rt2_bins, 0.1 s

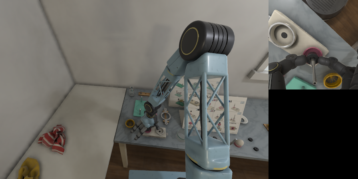R 509 119 870, -3 4 -100, -51 86 5, 27, tips 0 -28 157, 30 120 161, 0 22 159, -30 120 161. Base. Camera 23 206 1737, 73 2 -68, 3 -100 0

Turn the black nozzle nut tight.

0 128 128 128 127 128 118 234 128 128 128 128 126 130 128 128 128 128 126 130 128 128 128
